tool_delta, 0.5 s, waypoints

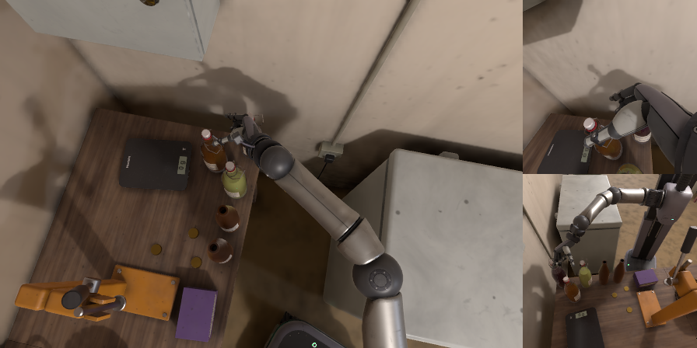R -93 753 340, -85 50 15, 29 21 93, 53, tips 12 -6 105, 13 82 106, 5 37 63, -8 34 55. Camera 1037, 0 96 28, 100 0 0

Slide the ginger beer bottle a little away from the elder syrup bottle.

R500496529503486469501t500500500i500503499m500500500r500500500
